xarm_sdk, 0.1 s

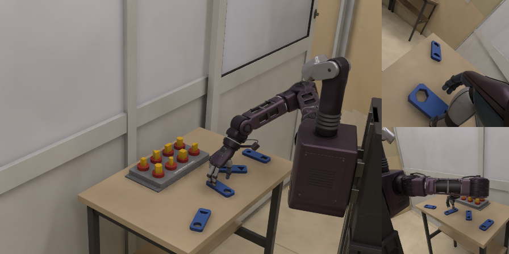R 362 -227 40, 0 0 -100, 58 82 0, 54, tips 13 6 105, 20 73 105, 5 73 105, -8 34 56, -18 33 50. Base. Camera 111 1399 1051, 20 -87 -44, -97 -24 5
arm.set_servo_cartesian([361.7, -227.2, 40.2, -179.7, 0.0, 144.8])
arm.set_gripper_position(569)
arm.move_thumb(12.9, 6.1, 104.8)
arm.move_index(19.9, 72.6, 105.5)
arm.move_middle(5.4, 72.6, 105.4)
arm.move_ring(-8.3, 34.1, 55.6)
arm.move_little(-18.0, 32.9, 50.0)
base.move(0.0, 0.0, 0.0)

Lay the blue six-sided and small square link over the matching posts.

arm.set_servo_cartesian([361.5, -226.8, 31.0, -179.7, 0.0, 144.8])
arm.set_gripper_position(568)
arm.move_thumb(12.9, 5.3, 104.8)
arm.move_index(19.9, 72.1, 105.4)
arm.move_middle(5.4, 72.9, 105.3)
arm.move_ring(-8.3, 34.2, 55.7)
arm.move_little(-17.8, 32.9, 50.1)
